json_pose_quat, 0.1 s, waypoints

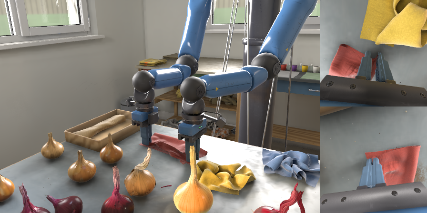R 557 -177 17, 0 0 -100, -100 -2 0, 2. L 572 27 19, 1 0 -100, 100 2 1, 15. Base. Camera 1261 435 452, -75 -58 -31, -60 80 -3
{"right": {"position": [0.557, -0.177, 0.017], "rotation": [0.002, -0.713, 0.702, 0.000], "gripper": 0.002}, "left": {"position": [0.572, 0.027, 0.019], "rotation": [0.001, 0.699, 0.715, 0.003], "gripper": 0.015}, "base": [0.000, 0.000, 0.000]}

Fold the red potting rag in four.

{"right": {"position": [0.557, -0.178, 0.020], "rotation": [0.002, -0.712, 0.702, 0.000], "gripper": 0.003}, "left": {"position": [0.574, 0.025, 0.020], "rotation": [0.000, 0.704, 0.711, 0.003]}}
